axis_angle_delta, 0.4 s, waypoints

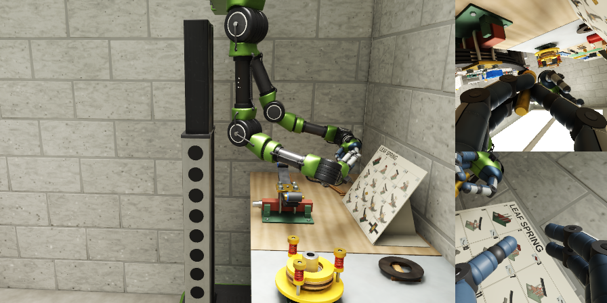R 496 -213 1087, 66 71 24, 16 -44 89, 30, tips 0 -24 146, 12 23 146, -12 23 147. L 505 -48 1043, -43 -82 -39, 79 -55 29, 0, tips 0 7 144, 12 -5 145, -12 -9 146. Base. Camera 92 -1573 1435, -5 97 -23, 100 5 1

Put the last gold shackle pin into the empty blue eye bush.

right position: -2.4 8.4 -5.8; rotation: -0.04 -0.26 0.97 16.9; gripper: 3.0; thumb: 0.0 0.0 0.0; index: 0.0 0.0 0.1; middle: 0.0 0.0 0.0
left position: 0.7 -0.4 1.0; rotation: -0.92 0.37 0.12 6.8; thumb: 0.0 -0.6 -0.3; index: 0.0 0.4 -0.1; middle: 0.0 0.6 -0.2
base: 0.0 0.0 0.0
